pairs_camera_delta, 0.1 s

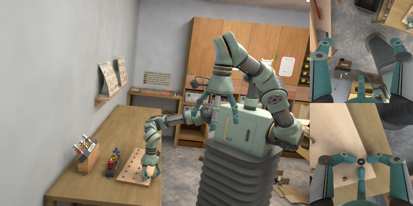R -38 414 1328, -10 97 22, 47 24 -85, 28, tips 0 -22 133, 19 11 133, -19 11 132. L 197 56 800, -10 97 22, -69 -23 69, 142, tips 0 82 147, 71 -41 147, -71 -41 147. Base. Camera 711, 10 -97 -22

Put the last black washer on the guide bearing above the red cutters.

R: position x=+0 y=+2 z=+0 rotation rx=+0.0 ry=+0.0 rz=+0.0 grip=-1 thumb thumb_x=+0 thumb_y=+0 thumb_z=+0 index index_x=-1 index_y=+0 index_z=+0 middle middle_x=+0 middle_y=+0 middle_z=+0 | L: position x=+0 y=+0 z=+0 | base forward=+0 left=+0 turn_left=+0.0
